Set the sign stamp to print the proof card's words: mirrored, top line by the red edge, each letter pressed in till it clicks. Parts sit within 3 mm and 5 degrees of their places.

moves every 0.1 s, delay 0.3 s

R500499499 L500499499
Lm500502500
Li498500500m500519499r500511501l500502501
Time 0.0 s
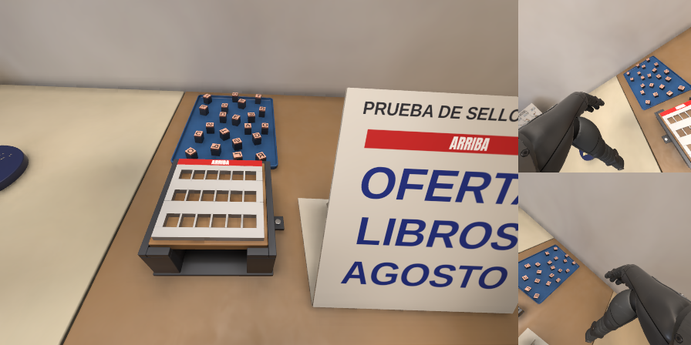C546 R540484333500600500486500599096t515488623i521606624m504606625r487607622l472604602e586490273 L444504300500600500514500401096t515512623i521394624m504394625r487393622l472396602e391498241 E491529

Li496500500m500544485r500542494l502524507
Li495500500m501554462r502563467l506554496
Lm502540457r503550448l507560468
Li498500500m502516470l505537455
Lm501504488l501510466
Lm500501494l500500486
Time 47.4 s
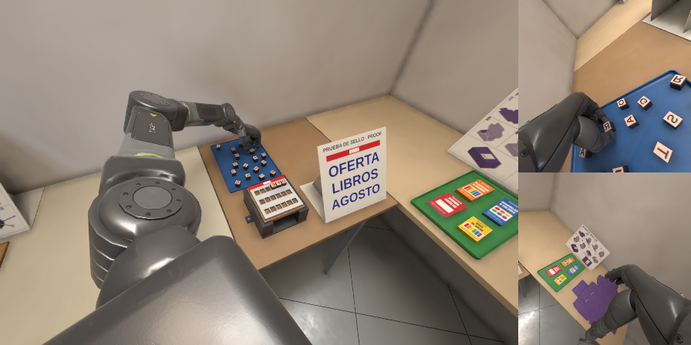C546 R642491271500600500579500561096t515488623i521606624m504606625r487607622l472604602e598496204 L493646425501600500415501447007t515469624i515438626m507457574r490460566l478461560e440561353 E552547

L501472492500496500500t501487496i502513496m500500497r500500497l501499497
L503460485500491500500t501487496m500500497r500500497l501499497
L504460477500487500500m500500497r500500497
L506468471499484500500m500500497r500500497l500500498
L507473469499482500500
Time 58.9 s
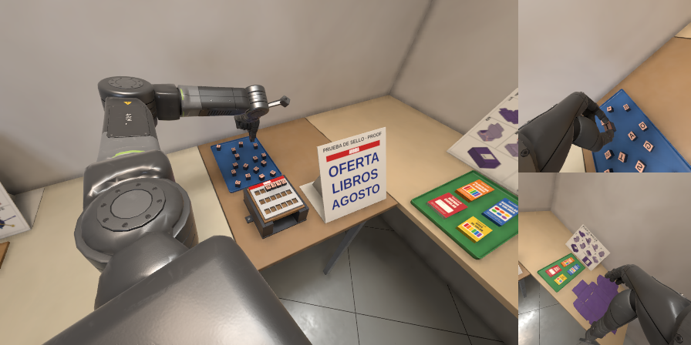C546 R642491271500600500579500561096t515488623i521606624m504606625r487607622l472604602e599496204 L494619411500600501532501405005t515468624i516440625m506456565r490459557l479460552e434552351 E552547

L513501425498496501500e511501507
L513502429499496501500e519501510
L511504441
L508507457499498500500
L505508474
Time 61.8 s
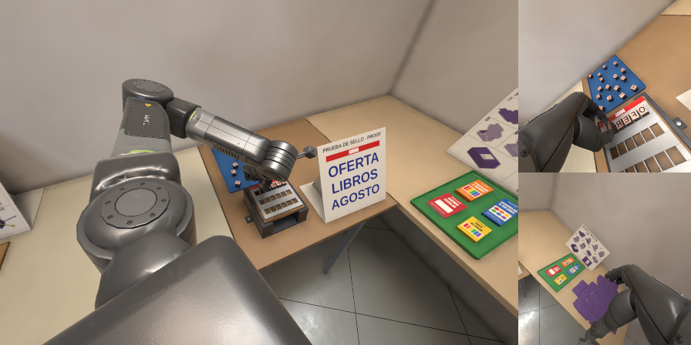C546 R642492271500600500579500561096t515488623i521606624m504606625r487607622l472604602e599496204 L503624358500600500542500409005t515468624i516440625m506455563r490458556l478458551e441555354 E552547

L500503499
L500503499
hold
hold
hold
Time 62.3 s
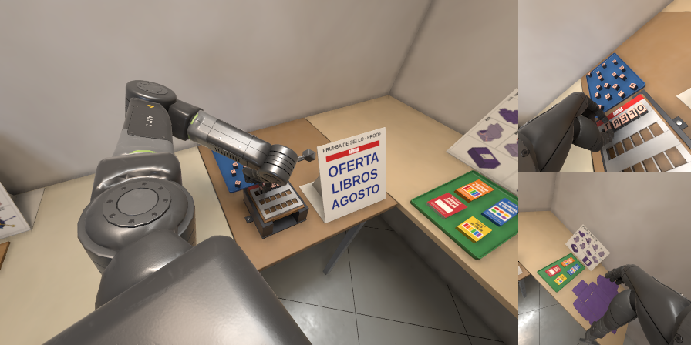C546 R642492271500600500579500561096t515488623i521606624m504606625r487607622l472604602e598496204 L503627358500600500543500410005t515468624i516440625m506455563r490458556l478458551e442556354 E552547

L500503499t502484495i502515495r500499500
L500506499t502482494i503517494
L500508499t502481493i503518493
L499509499
L499509499t503482494
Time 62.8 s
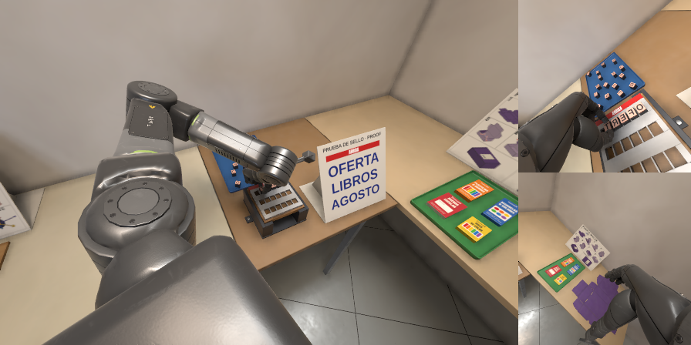C546 R642492271500600500579500561096t515488623i521606624m504606625r487607622l472604602e599496204 L503628358500600500543500410005t515468624i516440625m506455563r490458556l478458551e442556354 E552547

Lt502480493i504521492
Lt502478492i504523490
Lt502477492i504524490
hold
L501506500t500488497i500512496
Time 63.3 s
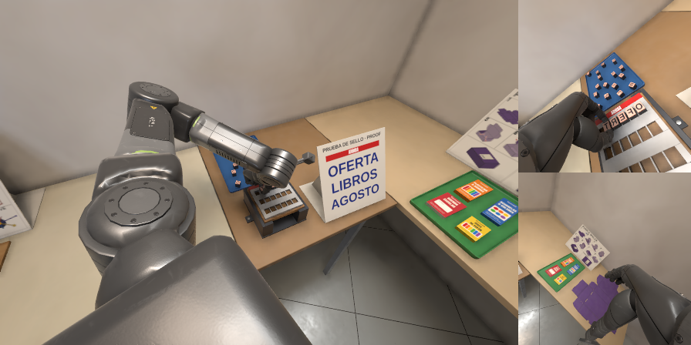C546 R642492271500600500579500561096t515488623i521606624m504606625r487607622l472604602e599496205 L503629359500600501543501410004t516467624i517441625m506455563r490457556l478458551e442557355 E552547

L500503499t501500500i501500500
L499501499t501501500i501499500
L500500500t500501500i501499500
L500498499t500502500i501498500
Li501497500
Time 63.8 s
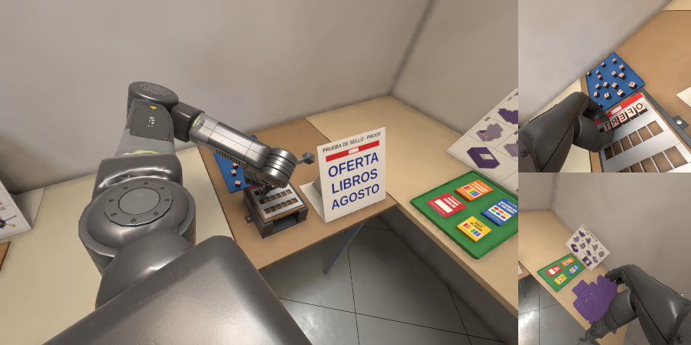C546 R642492271500600500579500561096t515488623i521606624m504606625r487607622l472604602e599496205 L503629358500600500543500410006t516469624i518440625m506455563r490457556l478458551e442557355 E552547

L500494499
L500488499i500497500m500500502r500501501l500501501
L499482506t499502500i498496500m500501506r500502504l501502503
L498478518500499499500i497497500m500502507r500501503l501502505
L495484539500498500500t499502500m500501507r500501507l500501503
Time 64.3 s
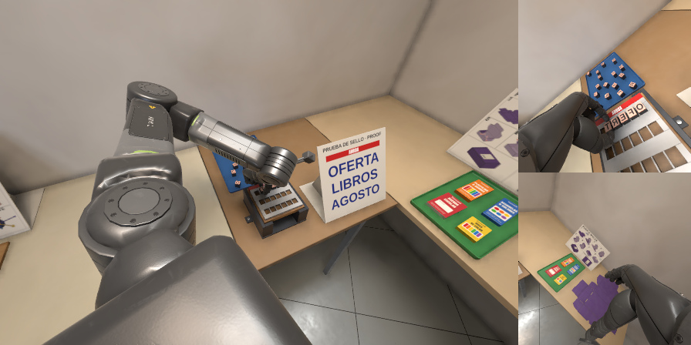C546 R642492271500600500579500561096t515488623i521606624m504606625r487607622l472604602e598496204 L503628358500600500543500410010t516471624i519437625m506455563r490457556l478458551e442557354 E552547

L493498561500497500500i498499500m500500505l500500502
L490516576500497500500m500500502l500500502
L490531582500497500500m500500502r500500502e506502503
L490539578501497500500l500500502e517504507
L491540573m500499502r500500501
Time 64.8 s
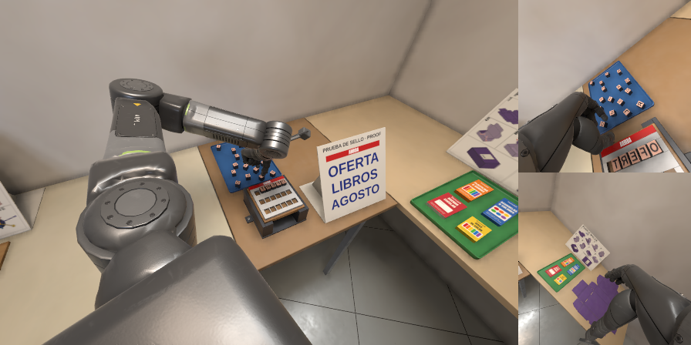C546 R642492271500600500579500561096t515488623i521606624m504606625r487607622l472604602e599496204 L501623377500600499546499411013t515473624i516433625m506457572r490460564l478461556e437554353 E552547

L493532554502498500500l501500502
L496520530
L499510510
hold
hold
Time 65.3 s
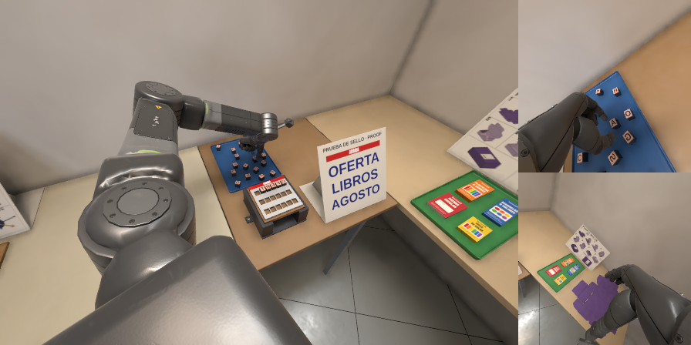C546 R642492271500600500579500561096t515488623i521606624m504606625r487607622l472604602e598496204 L497640411500600499550499413014t515473624i515432625m507456574r490460566l479461559e445557355 E552547

L500499499
hold
L500499499
hold
hold
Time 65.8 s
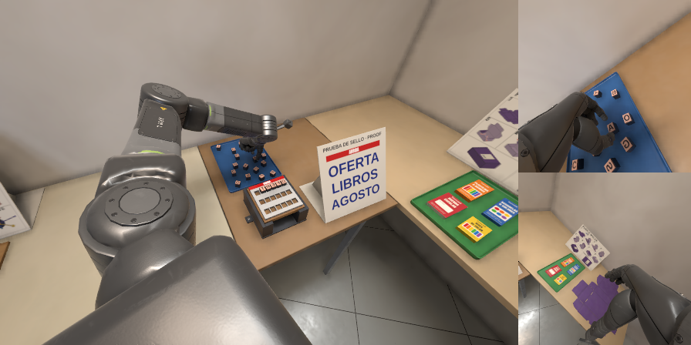C546 R642491271500600500579500561096t515488623i521606624m504606625r487607622l472604602e599496204 L497642413500600500550500413014t515473624i515432625m507456574r490460566l479461559e447558356 E552547

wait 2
L500501499
L500503499
L500506498
L499506498500501500500t500499500i500502500
L499505499t500497500i500504500
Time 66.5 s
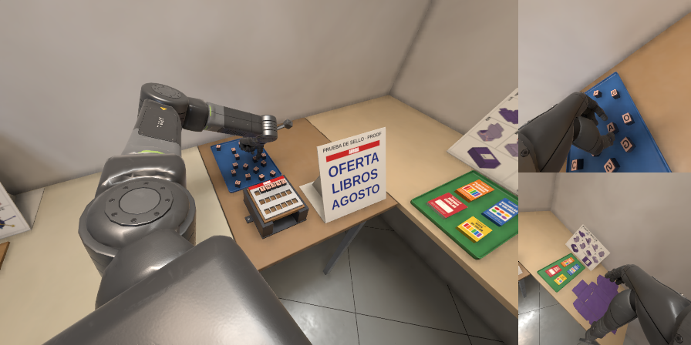C546 R642492271500600500579500561096t515488623i521606624m504606625r487607622l472604602e599496204 L497643413500600500550500413014t515473624i515432625m507456574r490460566l479461559e447559356 E552547

L500502499i500504500
Lt500497500i500505500
Lt500497500i500505500
hold
L500498499t500501500i500501500
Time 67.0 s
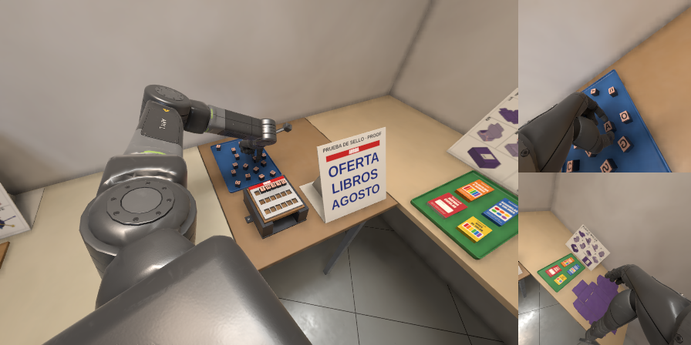C546 R642492271500600500579500561096t515488623i521606624m504606625r487607622l472604602e598496204 L496646413500600500549500413010t515471624i515436625m507456574r490460566l479461559e448560356 E552547

L500494499t500496499i501506498m500500499
L500487497t501490497i502511496m500500497r500500497l500500498
L500472490t501486496i502513495
L501458479i502512496m500500497r500500497l501500497
L502449459500502500500m500500497r500500497
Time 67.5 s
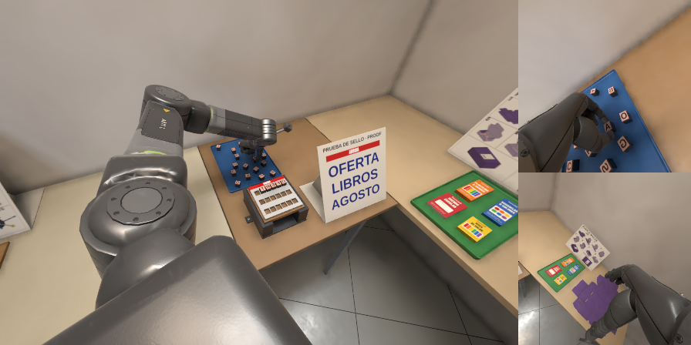C546 R642492271500600500579500561096t515488623i521606624m504606625r487607622l472604602e598496204 L496646413500600500549500413008t515470624i515439626m507456574r490460566l479461559e448559356 E552547

L503449441500503500500m500500497r500500497l501499498
L503459429499504500500m500500497r500500497l500500498
L503474427499504500500
L503489427499504500500m500500497r500499497l500500498
L503499428499503500500
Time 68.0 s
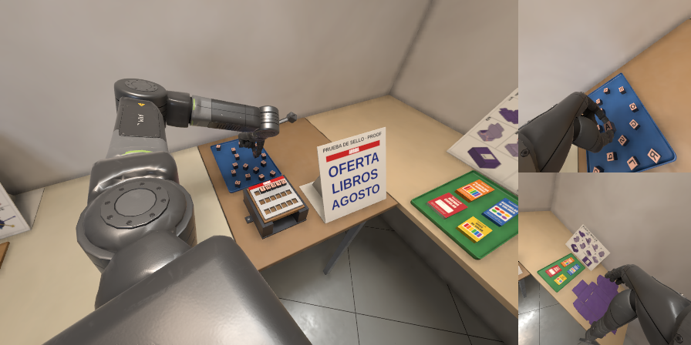C546 R642492271500600500579500561096t515488623i521606624m504606625r487607622l472604602e599496204 L497626398500600500547500412005t515468624i516441625m507456569r490460561l479460555e437554352 E552547

L503505437499503501500t502487496m500500497r500499498l500499498
L503507450e513501508
L502507469m500499498r499499498
L502504486499501500500
Lm500499499r499499499l500499499
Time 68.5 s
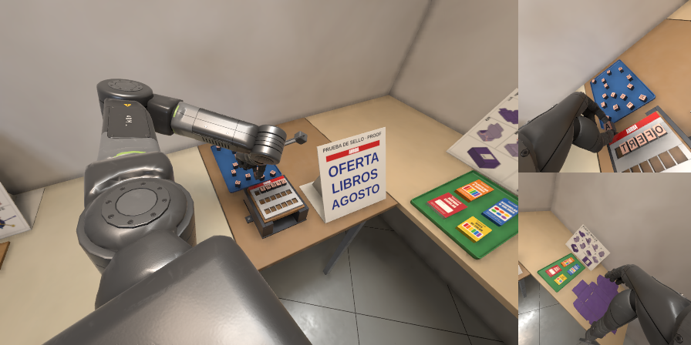C546 R642492271500600500579500561096t515488623i521606624m504606625r487607622l472604602e599496204 L498620364501600500542500409005t515468624i516440625m507456565r490459558l479460553e433554351 E552547

hold
hold
hold
L500499499
hold
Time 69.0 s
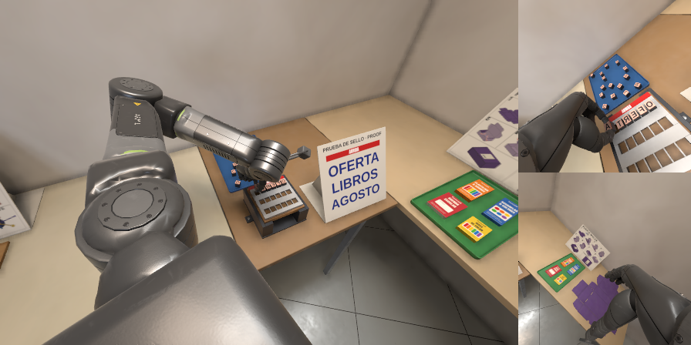C546 R642491271500600500579500561096t515488623i521606624m504606625r487607622l472604602e598496204 L499622356500600500540500408006t515468624i516440625m507455563r490458556l478459551e436554352 E552547

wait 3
L499499499501498500500
L498500500501497500500
L499503500500497500500
L500505499
L500506499500500500500
L500506499
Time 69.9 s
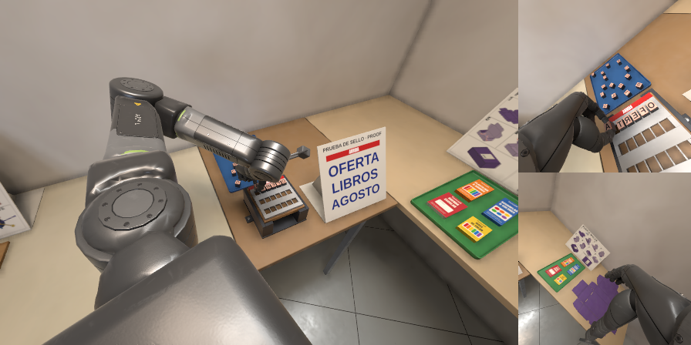C546 R642491271500600500579500561096t515488623i521606624m504606625r487607622l472604602e598496204 L499622356500600500542500409006t515468624i516440625m507454563r490458556l478458551e436554352 E552547

L500505498
L500504498
L500503499
L500503499
L500502499
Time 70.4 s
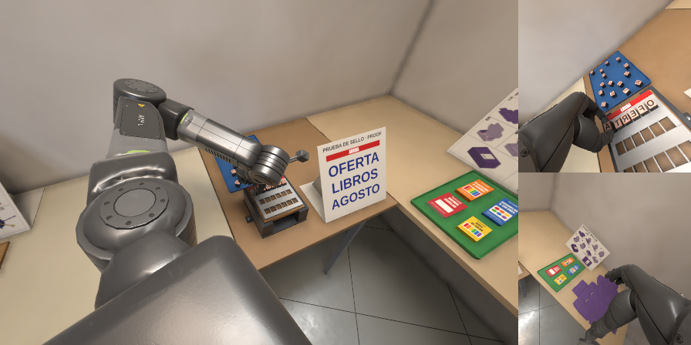C546 R642491271500600500579500561096t515488623i521606624m504606625r487607622l472604602e598496204 L499626356500600500543500410006t515468624i516440625m507454563r490458556l478458551e437554353 E552547

hold
L500499499
hold
hold
L500502499t503480493i503519492m500501500
L500506499t504472489i505527488
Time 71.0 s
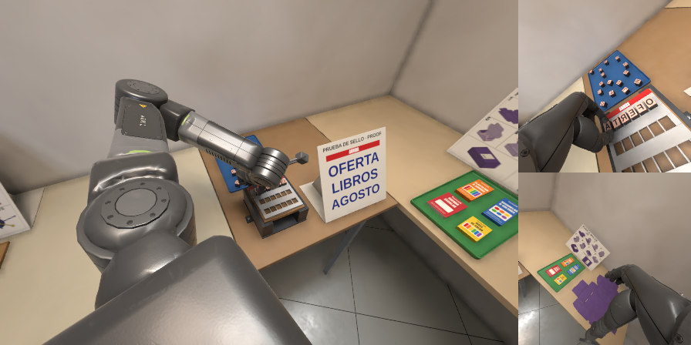C546 R642491271500600500579500561096t515488623i521606624m504606625r487607622l472604602e598496204 L499627356500600500543500410006t515468624i516440625m507454563r490458556l478458551e438555353 E552547

L500508499t504471488i505527487r500499500
L500509499i505527487
L500509499t504472488i505526488
Lt503473489i505527487
Lt503475490i505526488
hold
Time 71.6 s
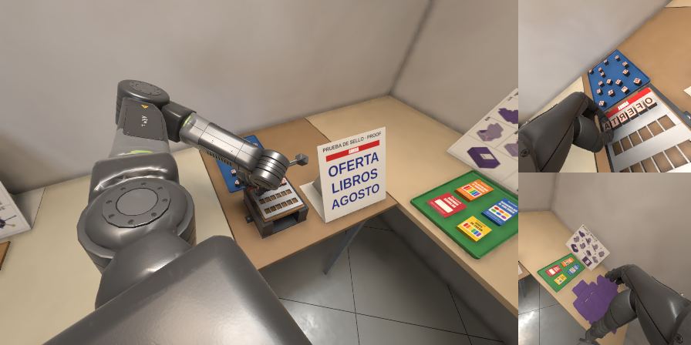C546 R642491271500600500579500561096t515488623i521606624m504606625r487607622l472604602e598496205 L499629357500600500543500410004t516467623i516441625m507455563r490457556l478458551e438556354 E552547

Lt503476491i505525489
L499506499t501487496i502513495
L499503499t500499500i500501500
L499501499t500501500i500499500
L499499500t500502500i500499500
L500498499t500501500i500498500
L500498499t500501500i500498500
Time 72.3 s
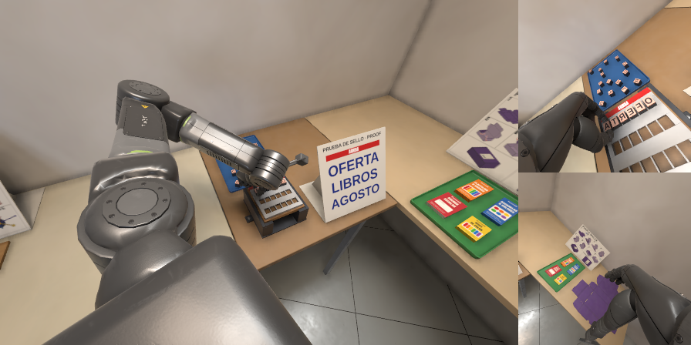C546 R642491271500600500579500561096t515488623i521606624m504606625r487607622l472604602e598496205 L499629356500600500543500410006t515469624i516440625m507455563r490457556l478458551e438556353 E552547

L500494499t500501500
L500488499501500500500
L500482501501503500500t500502500i500498500
L501478505501508500500i499497500m500500502r500501502l500501501
L502481514500519500500m500501505r500500504l501503503
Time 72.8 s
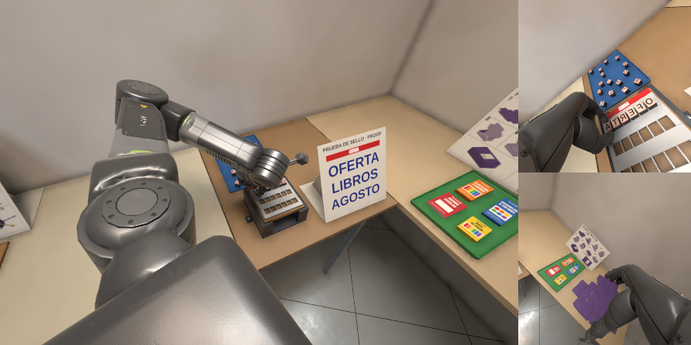C546 R642491271500600500579500561096t515488623i521606624m504606625r487607622l472604602e598496204 L499628356500600500543500410010t515471624i516437625m507455563r490457556l478458551e438555353 E552547

L504489525500532500500i500498500r500501504l501502505
L504497533500541500500i500498500m499501507r500503504
L505500537500546500500t500501501r500503504l500500502
L505508538500547499500m500500505r500501505l500500502
L505522538500548499500
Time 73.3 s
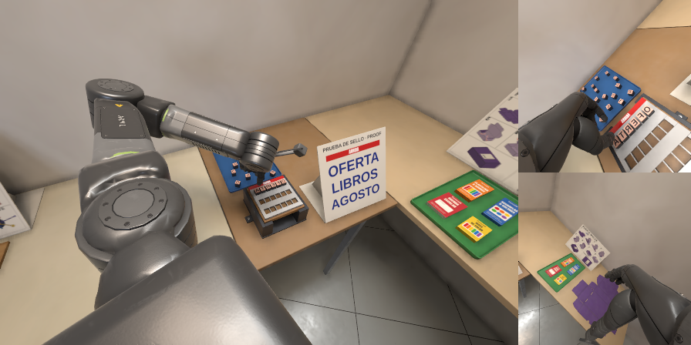C546 R642491271500600500579500561096t515488623i521606624m504606625r487607622l472604602e598496205 L500620364500600500511500401013t515473624i515434625m507457568r490458560l479461555e428552348 E552547

L505536535501545499500l501500502
L504546531501539499500
L503543522501528499500l500500502
L502530513501515499500
L501515504501506499500l500500501
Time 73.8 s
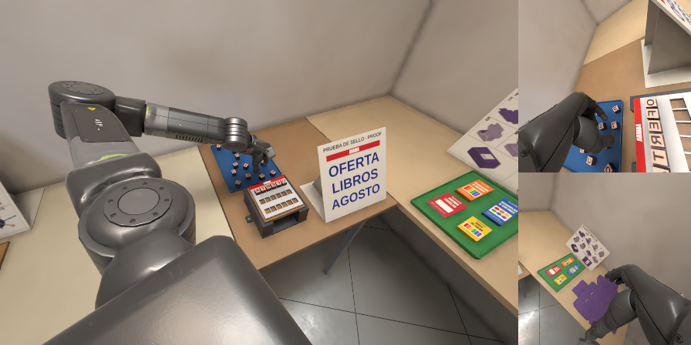C546 R642491271500600500579500561096t515488623i521606624m504606625r487607622l472604602e599496205 L503631382499600499437499422014t515474625i515432625m507457574r490460566l479461558e418550341 E552547

L500505499
hold
hold
hold
hold
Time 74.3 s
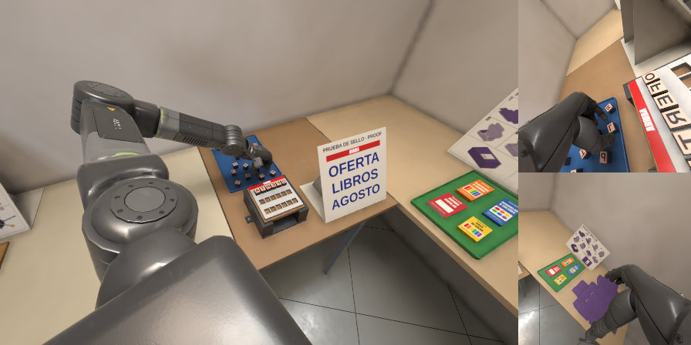C546 R642491271500600500579500561096t515488623i521606624m504606625r487607622l472604602e598496204 L503642387500600500422500437014t515474625i515432625m507457574r490460566l478461559e423552345 E552547

hold
hold
hold
L501501499
L501504500
L500507499
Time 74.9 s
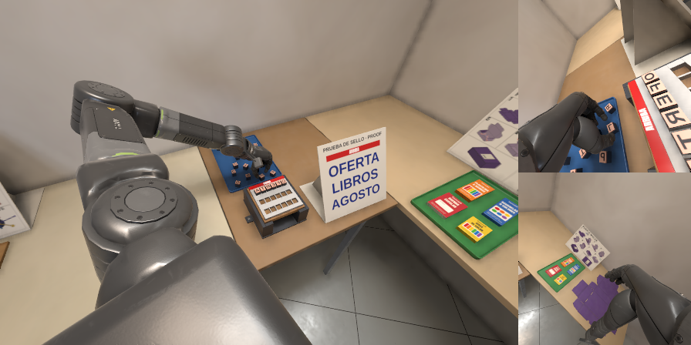C546 R642491271500600500579500561096t515488623i521606624m504606625r487607622l472604602e598496204 L503642387500600500423500437014t515474625i515432625m507457574r490460566l478461559e423552345 E552547

L500507499499500500500t500496500i500501501
L500505499t500494500i500507501
L500502499t500494500i500505500
L500501499t500495500i501507500
Lt500495499i501506499
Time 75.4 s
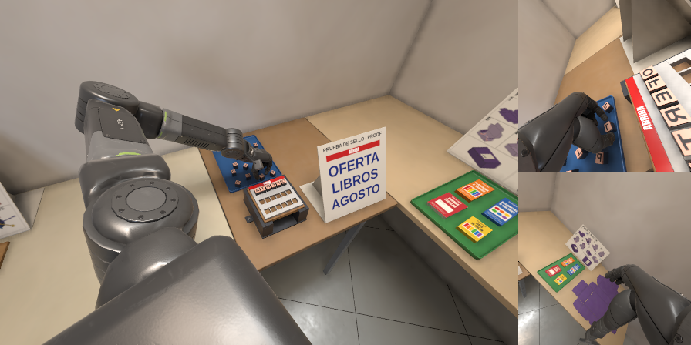C546 R642491271500600500579500561096t515488623i521606624m504606625r487607622l472604602e598496204 L503645387500600499423500437012t515472625i515433626m507457574r490460566l478461559e424553345 E552547

Lt501490497i502510497m500500498r500500498l501500498
L500498499t501486495i502513495m500500497r500500497
L500494499t501489496i501511496m500500497r500500497l501499497
L501487498500501500500t501488496i501512496m500500497r500500497
L502472496501504500500t501487496i502513496m500500497r500500497l501500498
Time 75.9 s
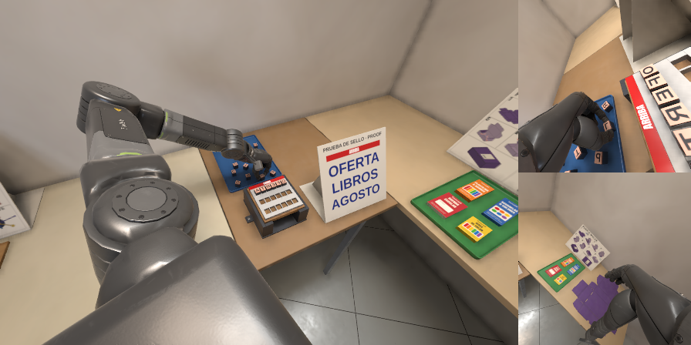C546 R642491271500600500579500561096t515488623i521606624m504606625r487607622l472604602e599496204 L503646388500600499423500437005t515468625i516439626m507457573r490460566l479461559e425553346 E552547

L503459494501508500500m500500497r500500497l500500498
L507452489500518501500i502514496m500500497r500500497l500500498
L511452483500527501500i502514495m500500497l500500498
L515461478500535500500t502486496m500500497r500499497l500499498
L517474476500540500500
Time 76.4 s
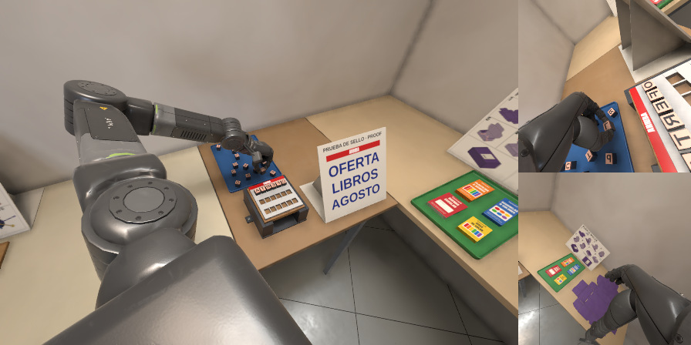C546 R642491271500600500579500561096t515488623i521606624m504606625r487607622l472604602e598496204 L504634386500600500418500443004t515467624i515439625m507456568r490460560l479460555e421551343 E552547

L519483474499544500500m500499498l500499498
L520492473499546500500
L521497471499549500500m499499498r500499499l500499499
Re500500500 L521499471500549499500e535503521
L521500470500549499500
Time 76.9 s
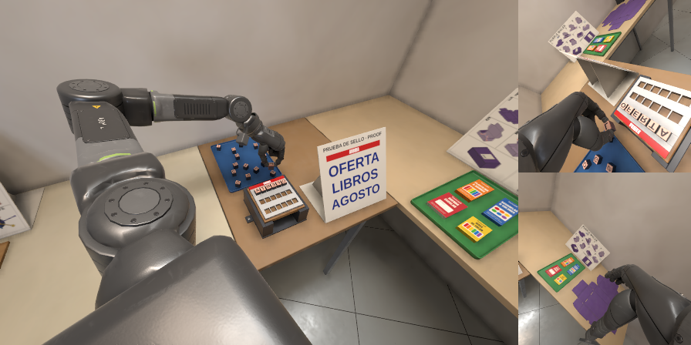C546 R642491271500600500579500561096t515488623i521606624m504606625r487607622l472604602e599496204 L511619377499600500400499497004t515467624i516440625m507456564r490459557l478459552e421550343 E552547

L520500472501547500500r499499499
L516504474500541501500
L512506481500532500500
L507506488500521500500
L503504494500510500500
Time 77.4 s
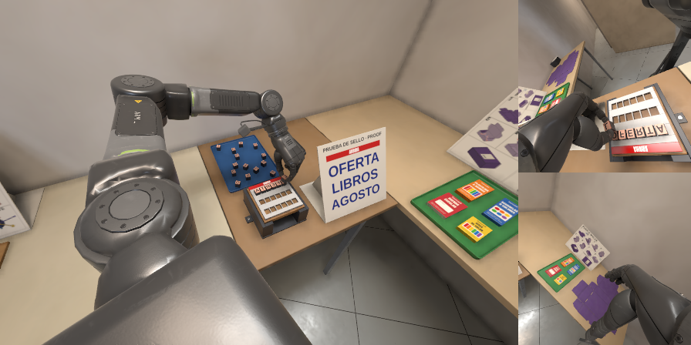C546 R642491271500600500579500561096t515488623i521606624m504606625r487607622l472604602e598496204 L521619362500600500432500573005t515467624i515440625m506455562r490458556l478458551e438552353 E552547

L501502496
L500501498
hold
hold
hold
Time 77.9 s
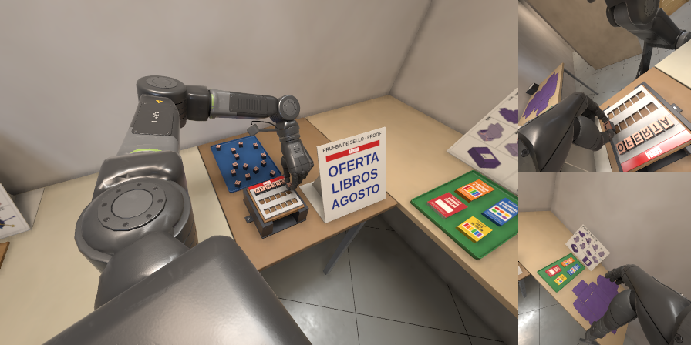C546 R641491271500600500579500561096t515488623i521606624m504606625r487607622l472604602e598496204 L525622357500600500460500592005t515467624i515440625m506455562r489458556l478458551e448554356 E552547

hold
hold
hold
L499502499500499500500
L498505499500498500500
L498507498
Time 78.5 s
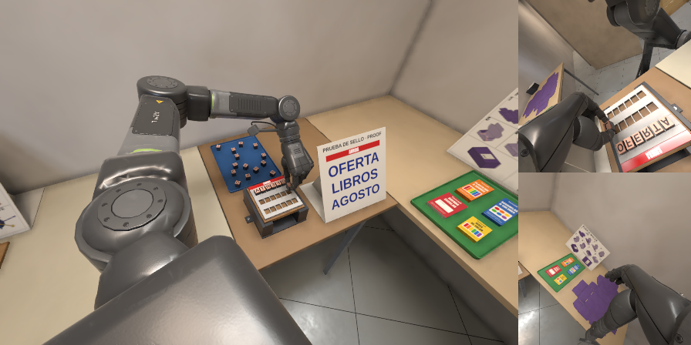C546 R642492271500600500579500561096t515488623i521606624m504606625r487607622l472604602e598496204 L525622357500600500459500591005t515467624i515440625m506455562r489458556l478458551e448554356 E552547

L499506498
L500504499
L500503499
L500503499
L500503498
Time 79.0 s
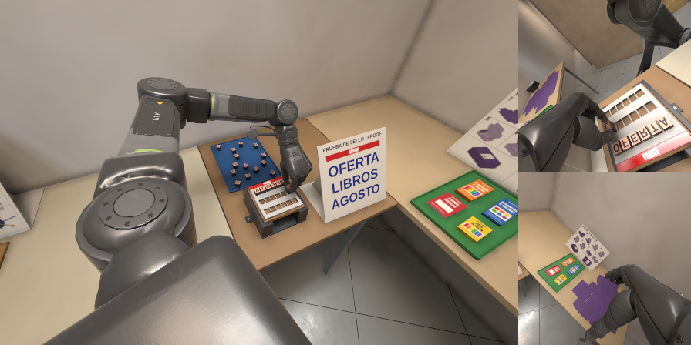C546 R642491271500600500579500561096t515488623i521606624m504606625r487607622l472604602e598496204 L524625356500600500458500591005t515467624i515440625m506455562r489458556l478458551e448555356 E552547

L500502499
hold
L500499499
hold
hold
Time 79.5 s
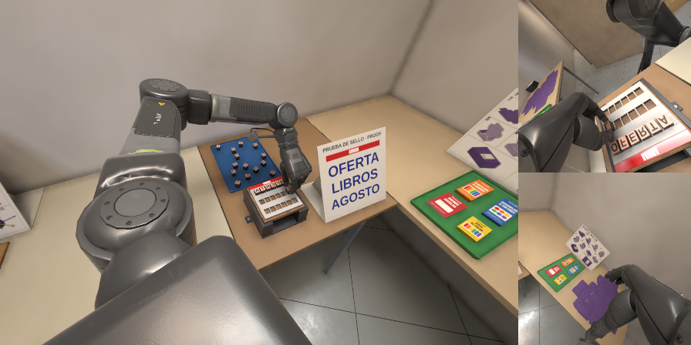C546 R642491271500600500579500561096t515488623i521606624m504606625r487607622l472604602e598496204 L524627357500600500458500591005t515467624i515439625m506455562r489458556l478458551e449556357 E552547

L500502498t502484495i502515495r500499500
L500506498
L500508498
L499508499
L499509499
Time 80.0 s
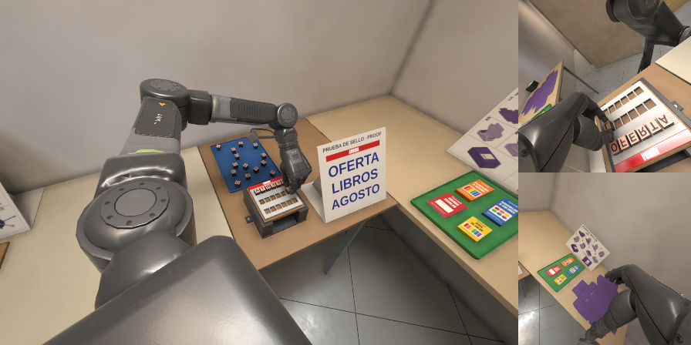C546 R642491271500600500579500561096t515488623i521606624m504606625r487607622l472604602e598496204 L524628357500600500458500591005t515467624i515439625m506455562r490457556l478458551e449556356 E552547

hold
Li503516494
hold
Lt502483494
L499506498t500491498i501508498
L499503498t499500500i499500500
L499500499t500501500i500499500
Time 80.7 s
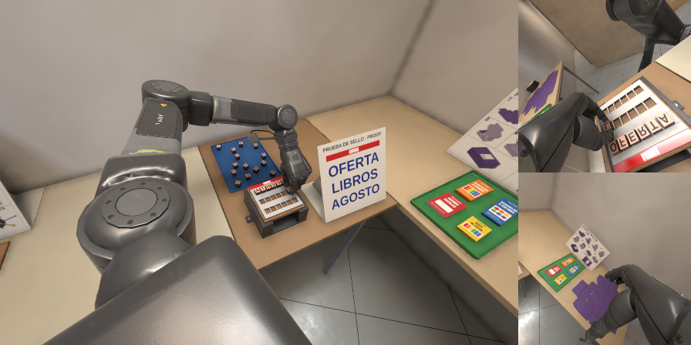C546 R642491271500600500579500561096t515488623i521606624m504606625r487607622l472604602e599496205 L525629357500600500458500591005t516467624i516440625m506455562r490457556l478458551e450557357 E552547

L499499499t500501500i500498500
L499498499t500502500i500498500
Lt500502500i499497500
L499494498t500503500i499497500
L500488498i500498500m500500501r500500501l500500501
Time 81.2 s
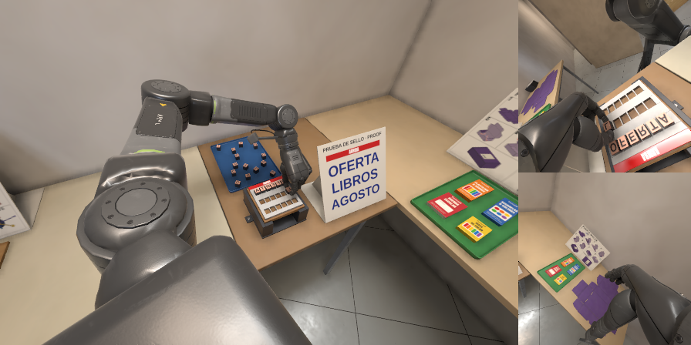C546 R642491271500600500579500561096t515488623i521606624m504606625r487607622l472604602e598496204 L525629357500600500458500591007t515469624i516438625m506455562r490457556l478458551e449557357 E552547

L499481499501499500500t500502500i500498500m500501505r500502503l501502503
L497477502501497500500t500502500m500501504r500501503l500501503e491491498
L492480508500491500500i500499500m500501507r500502506l501502505e485490496
L485489515500483500500m500500505l500500503
L475497525500473500500m500500503r500500504l500500503
